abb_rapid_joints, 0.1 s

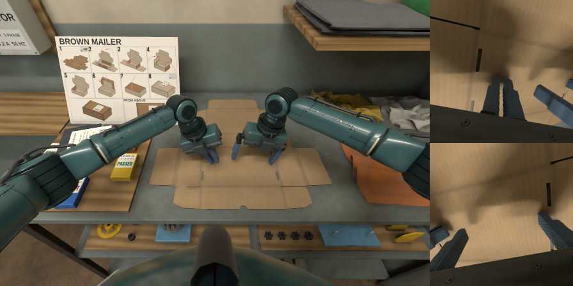R joints 65 30 -75 80 76 -80 47, 520 -117 28, 0 19 -98, -1 -98 -19, 110. L joints 59 16 -67 73 72 -75 48, 521 3 19, 0 -38 -93, 0 -93 38, 7. Torso joints 405. Base. Head 0 46. Camera 110 0 515, 70 0 -72, 0 -100 0
T_ROB_R: MoveAbsJ [64.8,29.9,-74.6,80.2,75.9,-80.1,47.2], vmax, fine, tool0;
T_ROB_R: g_MoveTo 109.9;
T_ROB_L: MoveAbsJ [58.9,16.5,-67.3,72.7,72.4,-75.4,47.8], vmax, fine, tool0;
T_ROB_L: g_MoveTo 7.1;
Set_torso [405.4];
Set_base [0.0,0.0,0.0];
Set_head [0.0,45.8];

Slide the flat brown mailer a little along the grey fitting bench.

T_ROB_R: MoveAbsJ [63.7,34.1,-76.1,88.4,76.1,-79.1,51.8], vmax, fine, tool0;
T_ROB_R: g_MoveTo 110.0;
T_ROB_L: MoveAbsJ [56.4,19.2,-68.2,81.1,70.7,-75.8,53.3], vmax, fine, tool0;
T_ROB_L: g_MoveTo 8.7;
Set_torso [404.1];
Set_base [-0.1,0.0,0.0];
Set_head [0.1,45.7];
